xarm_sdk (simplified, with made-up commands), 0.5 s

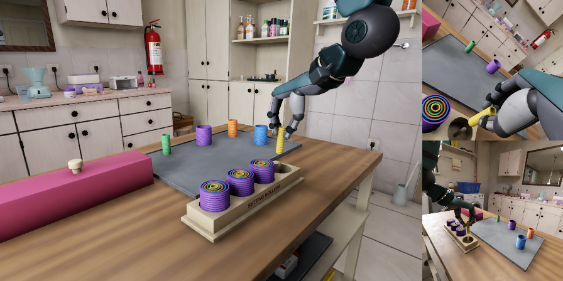R 436 -48 124, 15 -3 -99, 97 -16 16, 9, tips 16 33 124, 24 57 125, 7 58 125. Camera 138 417 274, 72 -62 -30, -66 -75 -2
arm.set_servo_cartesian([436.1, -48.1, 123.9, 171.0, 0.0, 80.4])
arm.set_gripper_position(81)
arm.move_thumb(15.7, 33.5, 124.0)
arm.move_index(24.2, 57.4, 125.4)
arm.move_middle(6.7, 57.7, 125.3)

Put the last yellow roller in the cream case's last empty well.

arm.set_servo_cartesian([435.9, -47.3, 113.1, 172.5, 1.6, 82.2])
arm.set_gripper_position(0)
arm.move_thumb(15.7, 40.0, 122.1)
arm.move_index(23.2, 54.5, 124.4)
arm.move_middle(6.6, 54.9, 124.2)
